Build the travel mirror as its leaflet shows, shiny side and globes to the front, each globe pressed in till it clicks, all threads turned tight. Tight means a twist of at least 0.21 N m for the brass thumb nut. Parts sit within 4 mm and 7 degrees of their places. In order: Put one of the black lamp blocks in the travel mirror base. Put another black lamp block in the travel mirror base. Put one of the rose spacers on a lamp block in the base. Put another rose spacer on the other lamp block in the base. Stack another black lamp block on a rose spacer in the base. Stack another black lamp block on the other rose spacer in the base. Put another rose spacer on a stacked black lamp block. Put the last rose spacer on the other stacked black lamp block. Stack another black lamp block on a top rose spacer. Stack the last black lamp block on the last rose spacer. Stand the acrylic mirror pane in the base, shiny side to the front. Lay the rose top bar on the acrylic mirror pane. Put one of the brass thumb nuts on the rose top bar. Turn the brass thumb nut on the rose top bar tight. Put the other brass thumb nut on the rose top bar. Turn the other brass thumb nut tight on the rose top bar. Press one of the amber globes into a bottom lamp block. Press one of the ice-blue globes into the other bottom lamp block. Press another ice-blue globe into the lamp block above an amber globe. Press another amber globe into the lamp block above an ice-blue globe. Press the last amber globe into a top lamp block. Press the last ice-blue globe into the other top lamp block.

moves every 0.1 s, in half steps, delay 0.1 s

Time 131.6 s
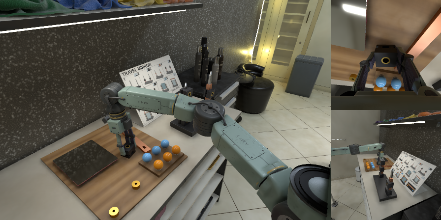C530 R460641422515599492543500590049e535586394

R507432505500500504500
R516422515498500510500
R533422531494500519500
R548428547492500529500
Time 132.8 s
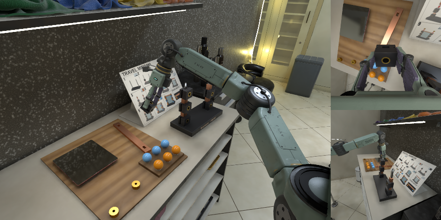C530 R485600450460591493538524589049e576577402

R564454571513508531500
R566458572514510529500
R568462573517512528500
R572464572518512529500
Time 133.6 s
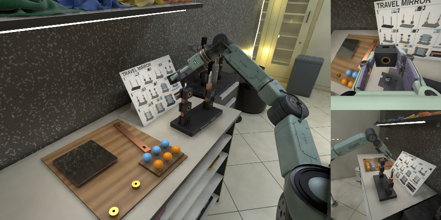C530 R516582481426563521542520589049e604585400

R587474561524516521500
R588478555522516520500
R592482550523518518500
R594484549523520518500
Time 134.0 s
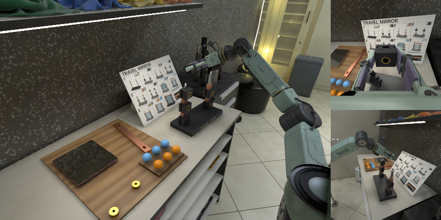C530 R535577494421546540550512586049e614592397

R596488545524520516500
R596494541523520513500
R588506538523518513500
R574518536519516512500
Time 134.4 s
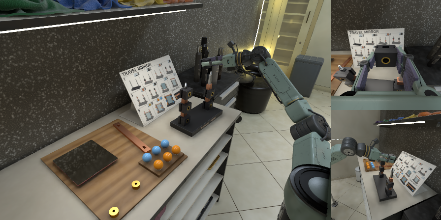C530 R556574504423528558561504579049e624600393

R539528527512510507500
R508528516
R497518507502502501500
hold
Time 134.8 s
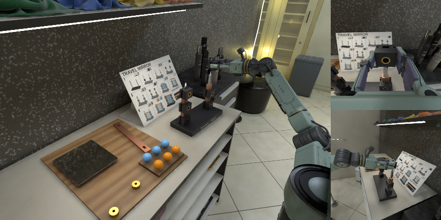C530 R566579510427517566567500574049e627609391

hold
R498500499
hold
hold
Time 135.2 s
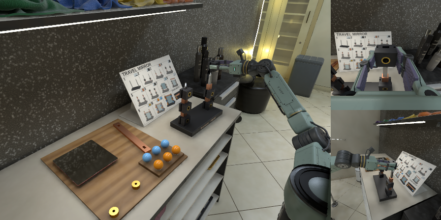C530 R566580511427517566568500574049e627610391

hold
R498508499
R496518500
R496524500
R498524499
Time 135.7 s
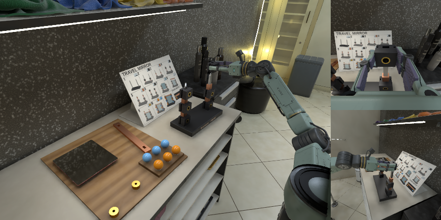C530 R565582511427517566567500574049e627611390

R500524500
R500524500
R500526500
R500532500
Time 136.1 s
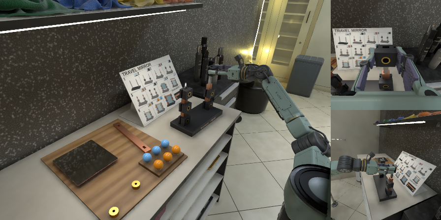C530 R565588511427517566567500574049e627615390

R500544500498498499500
R500550500
R500544500
R500528500
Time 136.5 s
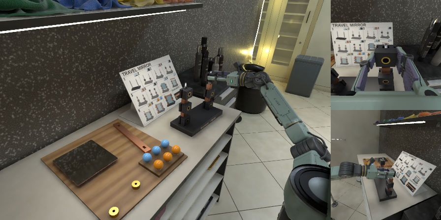C530 R565597511427518566567500574049e627620389

R500512500
hold
hold
R500502500500500500517
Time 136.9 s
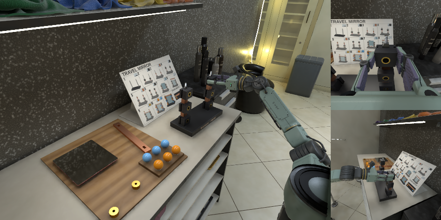C530 R565600511427517566567500574049e627623388

hold
hold
hold
hold
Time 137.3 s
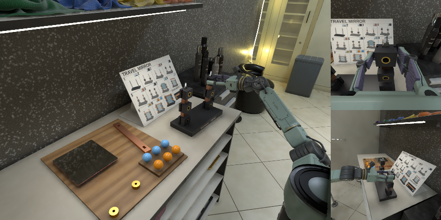C530 R565601511427517566567500574064e627623388

hold
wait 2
R518492483
R533484466500500500460
R538482444500496496460
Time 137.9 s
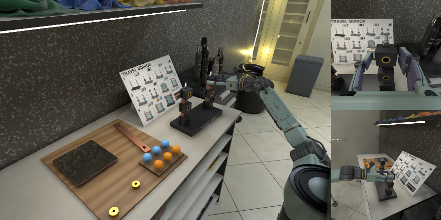C530 R566600509427517566567500574066e629623387

R526488426498488488460
R496502421497482481462
R464514419497476475500
R445522417499472471500
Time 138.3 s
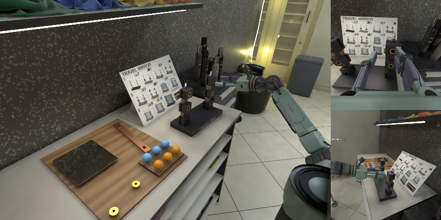C530 R571598495424524561562496578042e638623379

R442522418499472471500
R442522420499474470500
R439522421501476470500
R433524419504476469500
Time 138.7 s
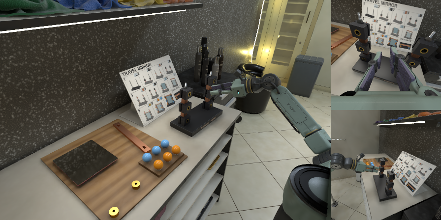C530 R559602477421541546544485589020e641620377

R433524419504476469500
R433522419506476468500
R431522420508478469500
R428522423509480471500
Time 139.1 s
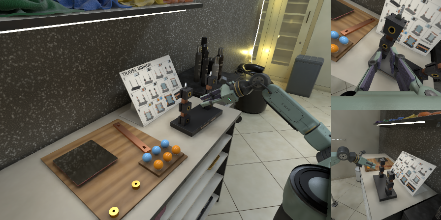C530 R544607459426557535523473594020e642614377

R427522425511480474500
R425522424513480473500
R426520427515482474500
R422522427516482476500
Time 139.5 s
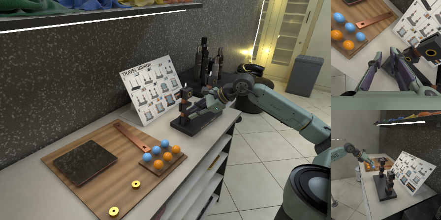C530 R528612443435570530502462592020e639605381

R421522429517484479500
R420520431518484482500
R417520432520484482500
R416520436521484485500
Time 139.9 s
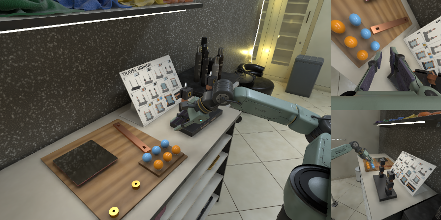C530 R511617427443576533484451586020e631595388

R415520438522486487500
R415520438523486490500
R415520438525486491500
R412518441525486493500
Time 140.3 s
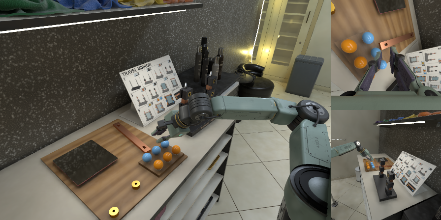C530 R492622413447575540469440574020e614586396

R409518442523486496500
R409518442524484499500
R412518445523486501500
R407518447523486503500
